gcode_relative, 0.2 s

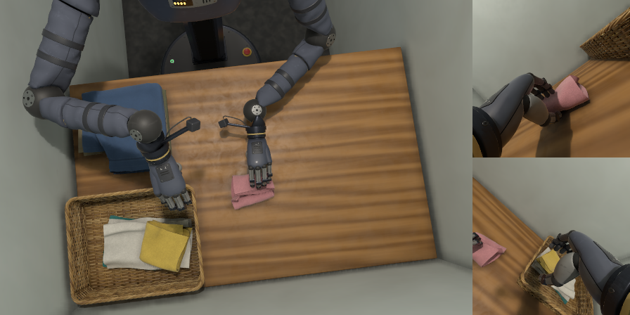R 591 -91 262, 20 4 -98, 96 18 20, 65, tips 15 7 124, 21 87 125, 4 87 125, -13 88 121, -28 90 109. L 584 111 38, 67 -4 -74, -74 4 -67, 42, tips 15 -18 125, 21 -75 126, 4 -75 125, -13 -76 122, -28 -77 109. Base. Camera 617 47 1169, -9 1 -100, 13 99 0

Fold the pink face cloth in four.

T1 G91 G1 X0.0 Y0.0 Z0.0 A0.0 B0.0 C0.0 S65.4
T2 G91 G1 X-8.1 Y0.1 Z0.7 A0.0 B0.0 C0.0 S42.3
